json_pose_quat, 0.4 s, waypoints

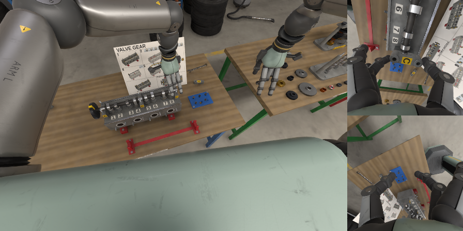R 492 -444 314, -1 0 -100, -99 17 1, 42, tips 0 -31 145, 23 102 129, 0 29 147, -23 102 129. L 575 -51 248, -1 0 -100, 95 30 -1, 68, tips 0 47 145, 23 -83 142, 0 -38 146, -23 -86 142. Base. Camera 118 -12 782, 44 -6 -90, -13 -99 0
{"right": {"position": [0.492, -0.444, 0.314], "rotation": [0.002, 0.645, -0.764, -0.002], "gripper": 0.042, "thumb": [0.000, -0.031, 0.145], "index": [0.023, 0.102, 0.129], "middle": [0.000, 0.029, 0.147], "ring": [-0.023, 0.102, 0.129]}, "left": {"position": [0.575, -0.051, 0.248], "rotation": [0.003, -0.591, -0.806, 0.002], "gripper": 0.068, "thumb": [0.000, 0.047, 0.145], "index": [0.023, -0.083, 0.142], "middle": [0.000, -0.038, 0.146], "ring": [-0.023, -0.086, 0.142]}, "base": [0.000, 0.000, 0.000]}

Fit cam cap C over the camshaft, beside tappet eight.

{"right": {"position": [0.492, -0.443, 0.314], "rotation": [0.003, 0.645, -0.764, -0.002]}, "left": {"position": [0.582, -0.078, 0.238], "rotation": [0.004, -0.584, -0.812, 0.000], "gripper": 0.053, "thumb": [0.000, 0.041, 0.145], "middle": [0.000, -0.030, 0.145], "ring": [-0.023, -0.091, 0.138]}}
